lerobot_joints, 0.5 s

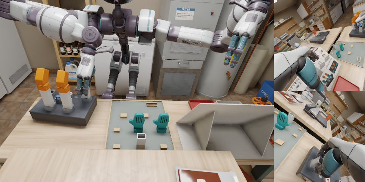R joints 148 36 -107 125 -117 84 -92, 674 -55 132, 3 -17 -99, 100 1 3, 26, tips 21 34 153, 33 81 154, 8 81 154. L joints 96 80 -18 97 96 -96 -9, 621 573 354, 1 0 -100, -91 42 0, 119, tips 22 14 152, 30 -130 154, 6 -130 154. Torso joints 290. Base. Camera 1287 248 608, -80 -7 -59, -12 99 5
{"right_j1.pos": 147.7, "right_j2.pos": 36.2, "right_j3.pos": -106.8, "right_j4.pos": 125.0, "right_j5.pos": -116.8, "right_j6.pos": 84.5, "right_j7.pos": -92.2, "right_grip.pos": 22, "right_thumb_x.pos": 21.2, "right_thumb_y.pos": 34.5, "right_thumb_z.pos": 152.6, "right_index_x.pos": 32.8, "right_index_y.pos": 80.7, "right_index_z.pos": 154.4, "right_middle_x.pos": 8.2, "right_middle_y.pos": 80.6, "right_middle_z.pos": 154.2, "left_j1.pos": 95.7, "left_j2.pos": 79.8, "left_j3.pos": -18.3, "left_j4.pos": 96.7, "left_j5.pos": 95.9, "left_j6.pos": -95.5, "left_j7.pos": -8.7, "left_grip.pos": 100, "left_thumb_x.pos": 21.5, "left_thumb_y.pos": 13.7, "left_thumb_z.pos": 151.9, "left_index_x.pos": 29.9, "left_index_y.pos": -129.7, "left_index_z.pos": 153.6, "left_middle_x.pos": 5.8, "left_middle_y.pos": -130.2, "left_middle_z.pos": 154.5, "t1.pos": 290.4, "forward.pos": 0.0, "left.pos": 0.0, "turn_left.pos": 0.0}

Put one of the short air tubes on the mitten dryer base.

{"right_j1.pos": 149.7, "right_j2.pos": 35.8, "right_j3.pos": -105.7, "right_j4.pos": 123.8, "right_j5.pos": -114.4, "right_j6.pos": 84.0, "right_j7.pos": -93.7, "right_grip.pos": 39, "right_thumb_x.pos": 21.1, "right_thumb_y.pos": 24.0, "right_thumb_z.pos": 152.7, "right_index_x.pos": 32.9, "right_index_y.pos": 91.3, "right_index_z.pos": 154.4, "right_middle_x.pos": 8.2, "right_middle_y.pos": 92.4, "right_middle_z.pos": 154.2, "left_j1.pos": 95.7, "left_j2.pos": 79.8, "left_j3.pos": -18.3, "left_j4.pos": 96.6, "left_j5.pos": 95.9, "left_j6.pos": -95.6, "left_j7.pos": -8.7, "left_grip.pos": 100, "left_thumb_x.pos": 21.5, "left_thumb_y.pos": 13.7, "left_thumb_z.pos": 151.9, "left_index_x.pos": 29.9, "left_index_y.pos": -129.7, "left_index_z.pos": 153.6, "left_middle_x.pos": 5.8, "left_middle_y.pos": -130.2, "left_middle_z.pos": 154.5, "t1.pos": 290.1, "forward.pos": 0.0, "left.pos": 0.0, "turn_left.pos": 0.0}
